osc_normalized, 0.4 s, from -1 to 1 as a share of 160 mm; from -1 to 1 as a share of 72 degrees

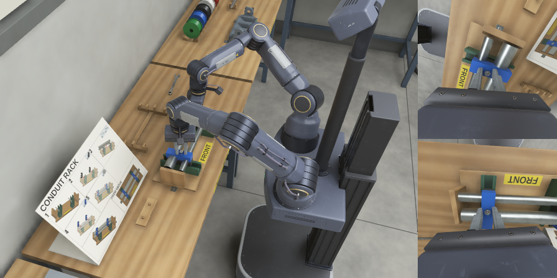R 497 -111 118, 0 0 -100, -8 100 0, 21. L 509 109 119, 0 0 -100, 98 21 0, 21. Base. Camera 193 1067 1245, 15 -67 -73, -97 -23 1

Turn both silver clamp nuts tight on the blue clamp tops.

[0.001, -0.002, 0.002, 0.000, 0.000, 0.018, 0.62, 0.000, -0.002, 0.001, 0.000, 0.000, 0.251, 0.61, 0.000, 0.000, 0.000]
